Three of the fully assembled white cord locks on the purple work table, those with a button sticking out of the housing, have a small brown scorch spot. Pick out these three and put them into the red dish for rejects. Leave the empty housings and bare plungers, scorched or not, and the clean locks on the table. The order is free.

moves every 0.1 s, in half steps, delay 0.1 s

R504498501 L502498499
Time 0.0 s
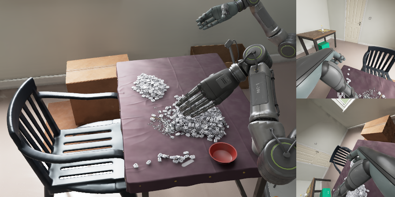C536 R570640600446512417424536554114t518487647i525624648m505625649r485625645l467623622e679682608 L533655463454579540571506571114t518513647i525376648m505376649r485375645l467377622e582649384

Lm500502500
Li498500500m500523498r500512501l500503501
L504496501i495500500m500552482r500549492l502526508
Li494500499m502563454r502569465l507563495
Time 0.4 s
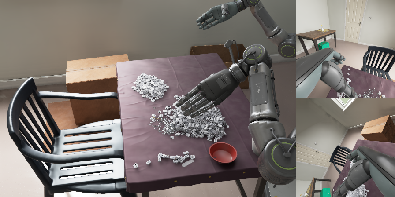C536 R570640600446512417424537554114t518487647i525624648m505625649r485625645l467623622e679682608 L533655463454579540571506571105t518513647i523376648m504404645r485396645l467386626e582649384

Lm503544450r503557437l509571461
Li498499500m502518466r503525446l506544446
Ll501511459
R502498499 Lm500501493l500499485
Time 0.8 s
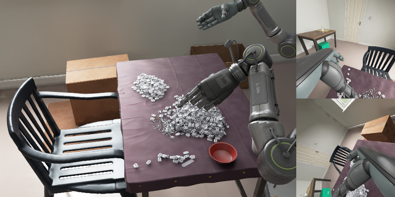C536 R570640600446512417424537554114t518487647i525624648m505625649r485625645l467623622e679682608 L533654464454579540571506571083t518513647i519375648m507448594r488452581l475455578e582649385

Li499503501m500500494r500500498l500499494
L500500500498502499500t500497501i499509502l501499496
L497504503496506499500t500493501i500512501
L492510506491512495500t500490501i500512501
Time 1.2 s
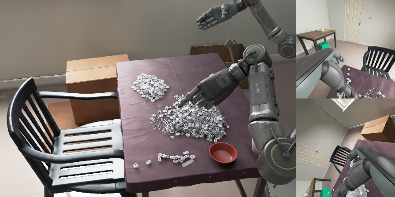C536 R570640600446512417424537554114t518487647i525624648m505625649r485625645l467623622e679682608 L533655464455580540571506570075t518509648i518385650m507448588r488452579l475454571e582649384

L485518510485520494500t500489500i500510500
L477524515480526490500t500490500i500510500
L475528516476530489500t500490500i500510496
L472530517474534491500t500490499i500510490
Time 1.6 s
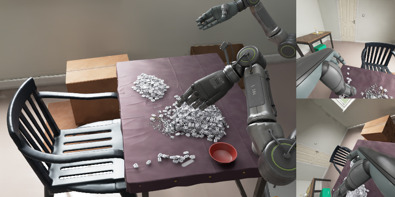C536 R570640600446512417424537554114t518487647i525624648m505625649r485625645l467623622e679682608 L530659466464586536581509559054t518496648i518399649m507448588r488452579l475454571e582650385

L471530515474536491500t500490495i500509485
L469530514473538493500t499490488i501509485
L470530512475538493500t501490483i502509490
L468530510474538495500t501491485i502509496
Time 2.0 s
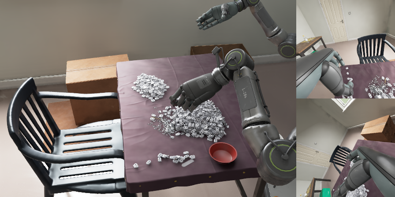C536 R570640600446512417424537554114t518487647i525624648m505625649r485625645l467623622e679682608 L525665468477593528592512538033t519481636i519413630m507448588r488452579l475454571e582653386

L469528508474538495500t501491492i500503499
L467528506476540496500t501491497i500503500
L467528506476540497500t499500501i500502499
L466530501477540500500t500497500i501508497m500500497r500500497l500499497
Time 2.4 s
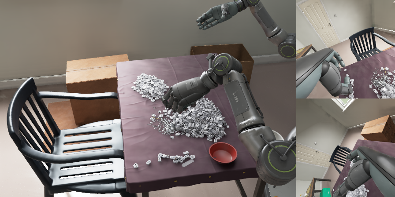C536 R570640600446512417424537554114t518487647i525624648m505625649r485625645l467623622e679682608 L519671468485597518598512514021t520472629i520418629m507448588r488452579l475454571e582654387

L465530501477540500500t500503499i500501500m500500501r500501500l501500500
L464530496477540502500t501499499m500500501r500500501l500500501
L464530496478540504500i500499501
L462532494478540504500t501493498i501506498m500500498r500499498l500500499
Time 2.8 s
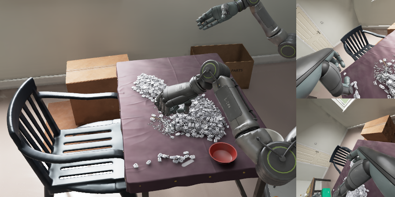C536 R570640600446512417424537554114t518487647i525624648m505625649r485625645l467623622e679682608 L513677468489599507599512489020t520472628i520420629m507448588r488452579l474453571e582656388

L463534492478540506500t500499500i500499500m500500501r500500501l501500500
L461536489477540508500t500498500i500500501m500500501r500500501
L460538487479540509500t500501501i499496501r500500501l500500501
L461540485478540511500
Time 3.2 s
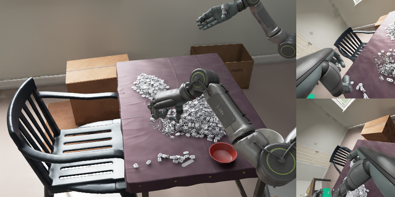C536 R570640600446512417424537554114t518487647i525624648m505625649r485625645l467623622e679682608 L505683466486599497593512464017t520469628i521420629m507448589r488452579l475453571e583658389

L459542483478540511500
L460544481477538515500
L458546478477538515500
L459550476477538516500
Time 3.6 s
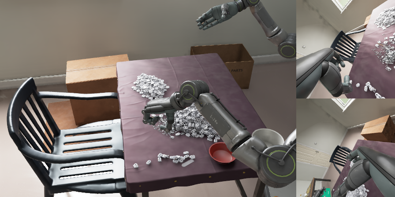C536 R570640600446512417424537554114t518487647i525624648m505625649r485625645l467623622e679682608 L498691462478597488581511442018t520469628i520419629m507448589r488452579l474453571e584662390

L457552474477536516500
L458554472476536518500
L458556472476534520500
L459558470476532520500
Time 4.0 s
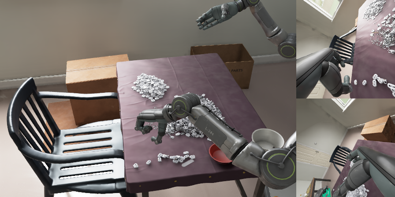C536 R570640600446512417424537554114t518487647i525624648m505625649r485625645l467623622e679682608 L489700457465592480565508425018t520469628i520419629m507448589r488452579l474453571e586666391

L461560469476530520500
L467560468478528519500
L471554469480524519500
L478546475483520516500
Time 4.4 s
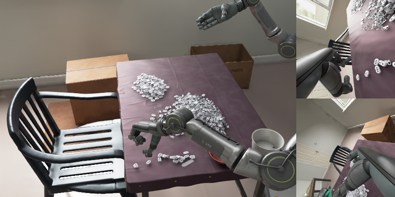C536 R570640600446512417424537554114t518487647i525624648m505625649r485625645l467623622e679682608 L482711451452584475551504414018t520469628i520419629m507448589r488452579l474453571e588670393

L483536481486514513500
L489524487489510509500
L494514492
L499506496497504503500
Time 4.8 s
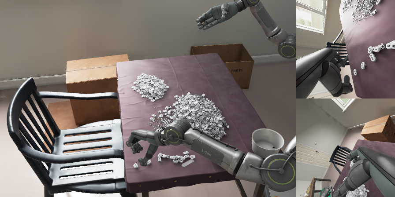C536 R570640600446512417424537554114t518487647i525624648m505625649r485625645l467623622e679682608 L479716448446579473545500411018t520469628i520419629m507448589r488452579l474453571e590673394

L501500498
hold
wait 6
L504494501
L504492501
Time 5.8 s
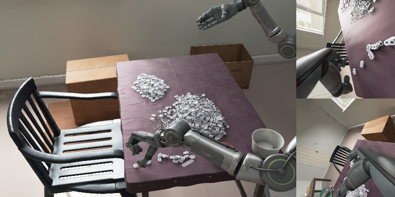C536 R570640600446512417424537554114t518487647i525624648m505625649r485625645l467623622e679682608 L479717448445579473544500410018t520469628i520419629m507448589r488452579l474453571e590673394

hold
L504494499
hold
hold
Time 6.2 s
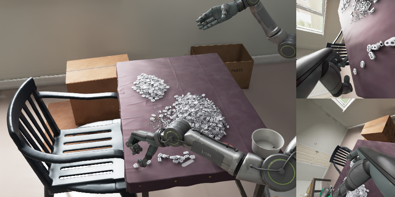C536 R570640600446512417424537554114t518487647i525624648m505625649r485625645l467623622e679682608 L479716448445579473544500410018t520469628i520419629m507448589r488452579l474453571e590673394

hold
L500506500
L498516499
L497528497
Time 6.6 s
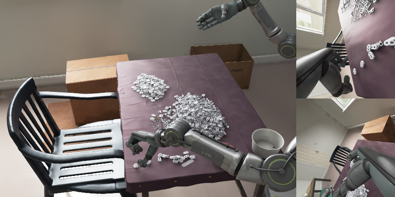C536 R570640600446512417424537554114t518487647i525624648m505625649r485625645l467623622e679682608 L479717448445579473544500410018t520469628i520419629m507448589r488452579l474453571e590673394

L497534497498502501500
L499536498
L500534500
L502524501
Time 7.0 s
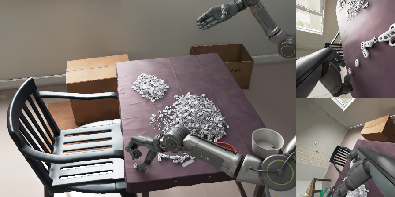C536 R570640600446512417424537554114t518487647i525624648m505625649r485625645l467623622e679682608 L478724448444579473543500410018t520469628i520419629m507448589r488452579l474453571e591676397

L502514499
L502506499
hold
hold
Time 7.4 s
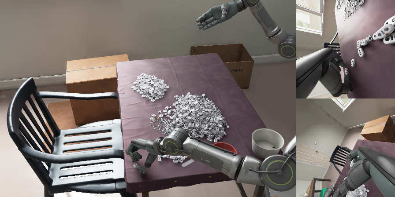C536 R570640600446512417424537554114t518487647i525624648m505625649r485625645l467623622e679682608 L478726447444579473543499410018t520469628i520419629m507448589r488452579l474453571e591677398

hold
Lt500498500i500501500
Lt500495500i500504500
hold
Li500505500
Li500505500
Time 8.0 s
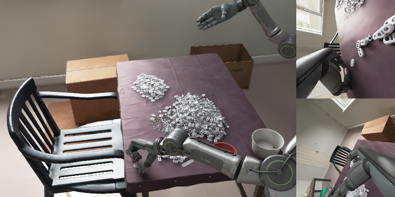C536 R570640600446512417424537554114t518487647i525624648m505625649r485625645l467623622e679682608 L478726447444579473543499410012t520465628i521422629m507448589r488452579l474453571e591677398

Lt500499500
Lt500498500i500505500
Lt501497500i501505500
Li501505500
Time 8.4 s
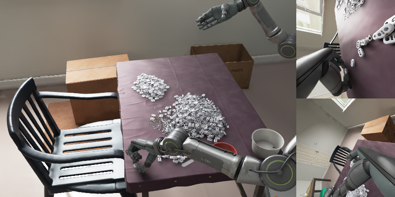C536 R570640600446512417424537554114t518487647i525624648m505625649r485625645l467623622e679682608 L478726447444579473543499410007t520463628i521427630m507449588r488452579l474453571e591677398

Lt500497500i500505500
Lt500500499i500502499m500500499l501500499
Lt500498498i500503498m500500497r500500497l501500497
Lm500500496r500500496
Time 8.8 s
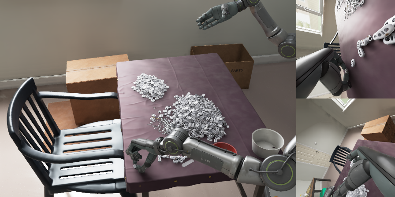C536 R570640600446512417424537554114t518487647i525624648m505625649r485625645l467623622e679682608 L478726447444579473543499410006t520463628i521430630m507449588r488452579l475453571e591677398

Lt501495499i501504499m500500496l501500497
Lm500500496r500500497l500500497
Lt501496499m500500496r500500497l500500497
Li500503498r500499497l500499498
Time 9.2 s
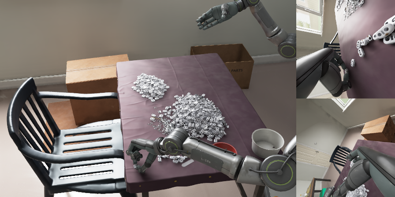C536 R570640600446512417424537554114t518487647i525624648m505625649r485625645l467623622e679682608 L478726447444579473543500410006t521463629i522430630m507448582r488452574l475453567e591677398

Lt500497498m500499499
hold
hold
L510486503
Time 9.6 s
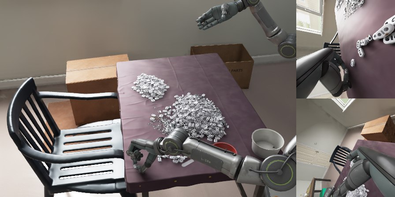C536 R570640600446512417424537554114t518487647i525624648m505625649r485625645l467623622e679682608 L478726447444579473543499410006t520463628i521430630m507448581r488451572l475452565e591677398

L520474503
L544462506
L570456509
L598456513504504499500
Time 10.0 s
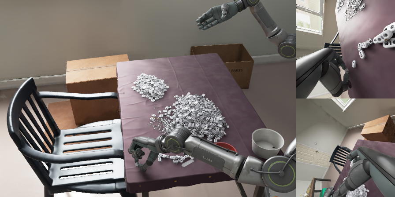C536 R570640600446512417424537554114t518487647i525624648m505625649r485625645l467623622e679682608 L482722448444579473543500410006t520463628i521430630m507448581r488451572l475452565e594676393

L614460517507508498500
L624468518511512497500
L628474519511514497500
L630478519514516495500t501496499
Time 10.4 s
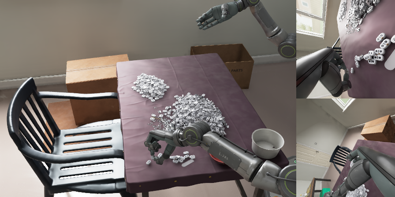C536 R570640600446512417424537554114t518487647i525624648m505625649r485625645l467623622e679682608 L500716451443580479539503408006t520463628i521430630m507448581r488451572l475452565e603672380

L630480519516518496500
L630484519516520496500i501504499m500500499r500499499l500500499
L630488517516520496500
L630490517516520496500m500500499l500499499
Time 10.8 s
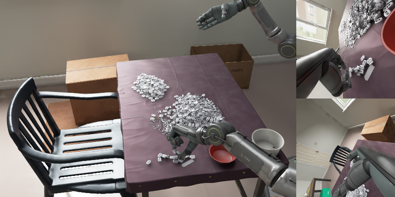C536 R570640600446512417424537554114t518487647i525624648m505625649r485625645l467623622e679682608 L522713455443582491529510405006t521463628i522430630m508448580r489451571l474452565e613666368

L632494520516518496500
L632500520514516495500
L628506519512514495500
L616516517509510496500
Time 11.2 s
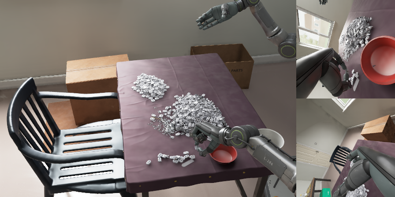C536 R570640600446512417424537554114t518487647i525624648m505625649r485625645l467623622e679682608 L544713459444583504520518404006t521463628i522430631m508448579r488450571l474451564e624664360

L598522514
L568526510
L540522507
L516514502
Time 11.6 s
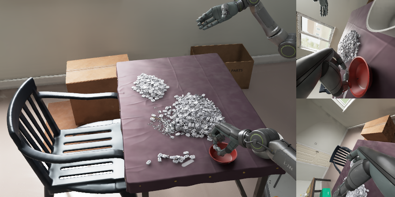C536 R570640600446512417424536554114t518487647i525624648m505625649r485625645l467623622e679682608 L559717462445583508517521404006t521463628i522430631m508448579r488450571l474451564e636671361

Lt500497499i500503498
L502500501500502500500m500500501l501501501
Lr500500501
hold
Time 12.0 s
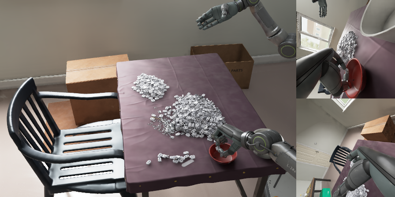C536 R570640600446512417424537554114t518487647i525624648m505625649r485625645l467623622e679682608 L560718462445583509516521404006t521463629i521430630m508448580r488450571l475452564e637672361

hold
L502500499t500498499i500501499
L502502499t501500500i500501500r500500499
L502506499t500501500i500499500
L502506501
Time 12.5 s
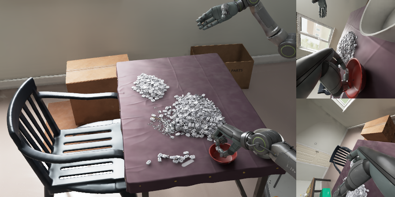C536 R570640600446512417424537554114t518487647i525624648m505625649r485625645l467623622e679682608 L560719462445583509516521404006t521463629i521430630m508448580r489451571l475452565e637672361

L502504501t500502500i500497500m500500501r500500501
Lt500505500i499494500m500501504r500500502l500500502
L494488498t500505501i499493500m500502504l500501504
L480474497498500499500t499503500m500500505r499500502l500501505
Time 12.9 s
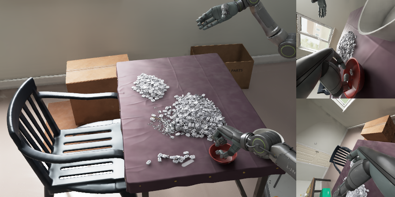C536 R570640600446512417424537554114t518487647i525624648m505625649r485625645l467623622e679682608 L560720462445583509516521404012t521466629i521425630m508448583r489451573l475453566e638673361

L450464493490500499500t500500499m500499504r499500502
L422466489482502499500m500499503r500500502
L402480486475502499500m500500502r500500502
L398496484473504501500i500500499r500500502
